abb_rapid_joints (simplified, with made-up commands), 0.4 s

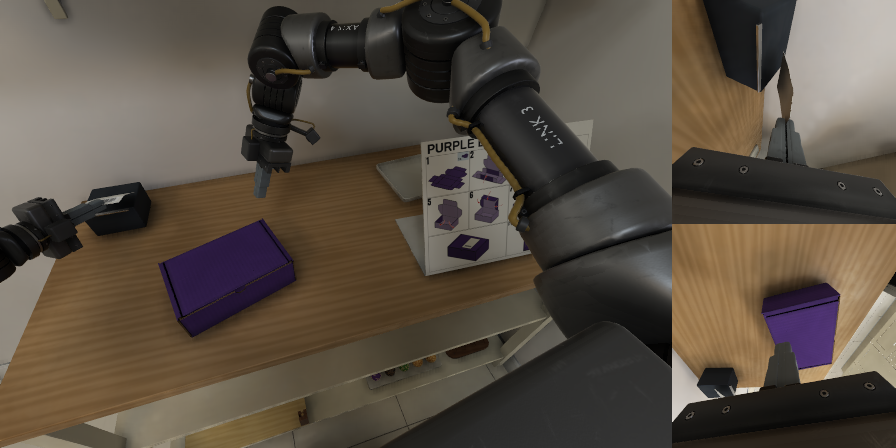R joints 109 12 -115 68 -60 38 54, 627 -83 186, -6 34 -94, -98 -18 0, 0. L joints 71 43 -88 68 -1 16 -5, 779 252 142, 71 -67 -22, 27 -4 96, 0. Torso joints 748. Base. Head -24 46. Camera 123 -32 585, 64 -28 -72, -40 -91 0
T_ROB_R: MoveAbsJ [108.7,12.0,-114.8,68.0,-59.9,37.8,53.6], v10, fine, tool0;
T_ROB_R: g_MoveTo 0.0;
T_ROB_L: MoveAbsJ [70.6,42.9,-87.6,68.3,-0.9,16.4,-4.6], v10, fine, tool0;
T_ROB_L: g_MoveTo 0.1;
Set_torso [748.2];
Set_base [0.0,0.0,0.0];
Set_head [-23.9,46.0];

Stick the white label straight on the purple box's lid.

T_ROB_R: MoveAbsJ [108.9,11.9,-114.8,67.9,-60.1,38.0,53.6], v10, fine, tool0;
T_ROB_R: g_MoveTo 0.5;
T_ROB_L: MoveAbsJ [67.9,48.2,-88.8,94.9,5.7,-8.6,-7.4], v300, fine, tool0;
T_ROB_L: g_MoveTo 0.0;
Set_torso [746.0];
Set_base [0.2,0.0,0.0];
Set_head [-23.7,46.0];
